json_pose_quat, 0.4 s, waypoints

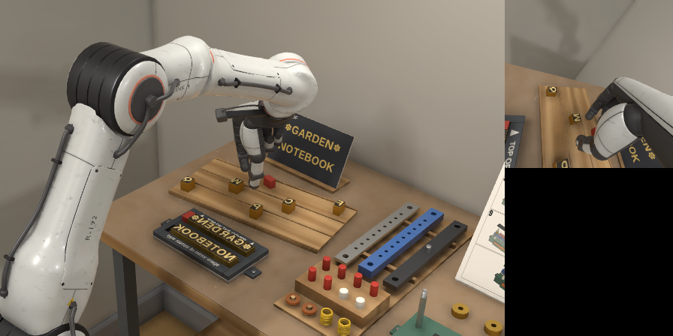R 697 148 67, 2 2 -100, 57 82 3, 21, tips 21 37 177, 22 97 178, 9 62 105, -14 57 94, -31 55 85. Base. Camera -347 -662 870, 68 52 -52, 62 -78 3
{"arm": {"position": [0.697, 0.148, 0.067], "rotation": [0.008, 0.299, 0.954, 0.011], "gripper": 0.021, "thumb": [0.021, 0.037, 0.177], "index": [0.022, 0.097, 0.178], "middle": [0.009, 0.062, 0.105], "ring": [-0.014, 0.057, 0.094], "little": [-0.031, 0.055, 0.085]}, "base": [0.000, 0.000, 0.000]}

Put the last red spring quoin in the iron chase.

{"arm": {"position": [0.749, 0.138, 0.060], "rotation": [0.004, 0.127, 0.992, 0.014], "gripper": 0.022, "index": [0.021, 0.097, 0.178], "little": [-0.030, 0.056, 0.084]}}
